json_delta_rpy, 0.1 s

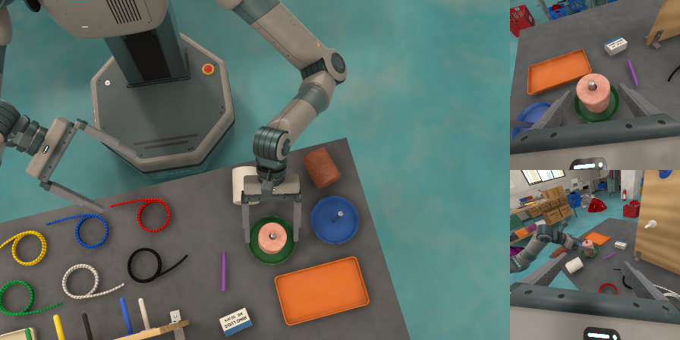R 541 -17 275, 50 75 -43, 69 -64 -32, 128. L 686 310 72, 71 -9 -70, -13 -99 -1, 108. Camera 838 237 1356, -25 4 -97, 15 99 1

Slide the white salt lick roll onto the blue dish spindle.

{"left": {"position": {"x": -18.9, "y": -4.4, "z": 10.9}, "rotation": {"roll": 0.3, "pitch": 1.1, "yaw": 0.0}}}
